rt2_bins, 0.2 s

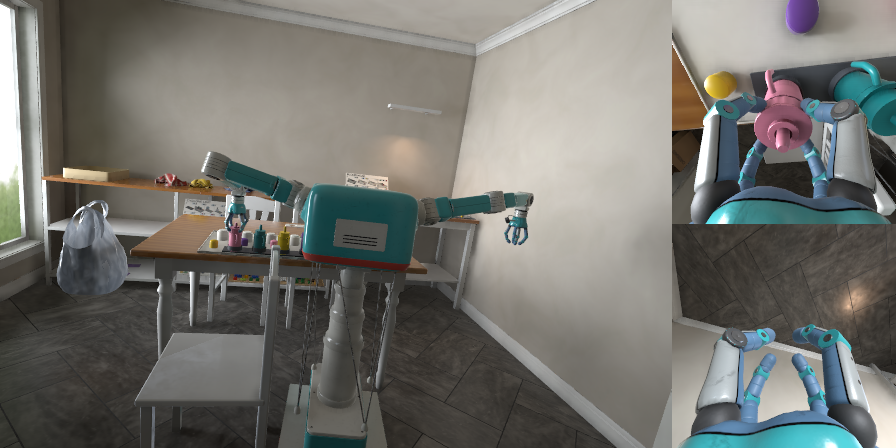R 305 -803 193, -1 1 -100, 95 -32 -1, 31, tips 0 -22 123, 22 0 123, 0 22 123, -22 0 123. L 262 550 114, 1 0 -100, 73 -68 0, 52, tips 0 32 122, 33 0 122, 0 -34 122, -33 0 122. Base. Camera -1401 133 509, 98 -3 -19, -1 -99 12

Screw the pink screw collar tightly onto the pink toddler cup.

0 128 128 128 128 128 128 192 128 128 128 128 128 128 128 128 128 128 128 128 128 128 125 130 129 48 179 128 128 128 128 128 128 128 128 128 128 128 128 128 128 128
